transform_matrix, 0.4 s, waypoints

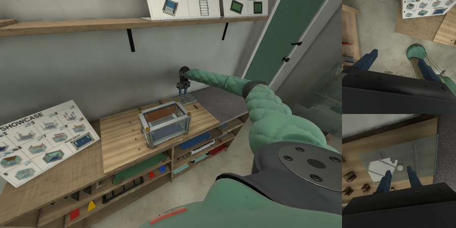R 873 -534 942, 0 0 -100, 1 -100 0, 42. L 496 601 1434, 0 0 -100, 0 -100 0, 110. Base. Head -27 43. Camera 134 -37 1535, 64 -33 -69, -45 -89 0
right matrix: 1.000 0.009 0.001 0.873 0.009 -1.000 0.000 -0.534 0.001 0.000 -1.000 0.942; gripper: 0.042
left matrix: 1.000 0.000 -0.002 0.496 0.000 -1.000 -0.001 0.601 -0.002 0.001 -1.000 1.434; gripper: 0.110
base: 0.000 0.000 0.000
head: -0.470 0.756

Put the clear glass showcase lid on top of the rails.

right matrix: 1.000 0.009 0.001 0.869 0.009 -1.000 0.000 -0.537 0.001 0.000 -1.000 0.899
left matrix: 1.000 0.000 -0.003 0.496 0.000 -1.000 -0.002 0.601 -0.003 0.002 -1.000 1.434
head: -0.467 0.755
